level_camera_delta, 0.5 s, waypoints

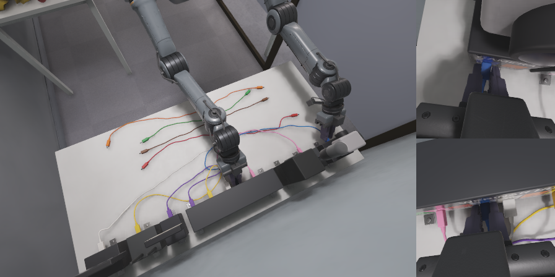R 117 736 97, 24 82 -51, -91 0 -42, 15. L 506 737 280, 23 82 -52, -91 0 -41, 15. Base. Camera 794, 1 94 34, 100 -2 0

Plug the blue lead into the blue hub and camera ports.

R501497498499500499485 L501496499498500500485 B500500500
